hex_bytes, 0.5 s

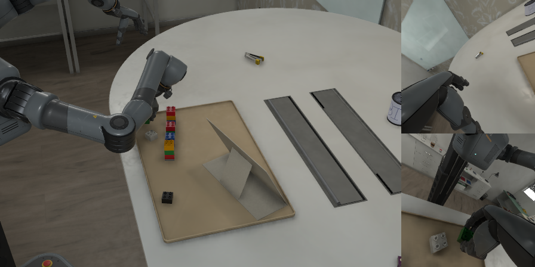R -197 1105 1505, 0 100 0, -99 0 17, 25, tips 16 28 123, 26 70 125, 6 71 124, -13 40 61. L -258 914 1742, 0 100 0, -68 0 -73, 96, tips 17 13 122, 29 -106 123, 6 -107 125, -18 -107 121. Camera 2225, 0 62 79, 100 0 0

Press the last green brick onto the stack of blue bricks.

8F16B96978097FFC8BE428008008008008008008008008007FF8077D9801800800800800800000800800800800800800800800800800800800
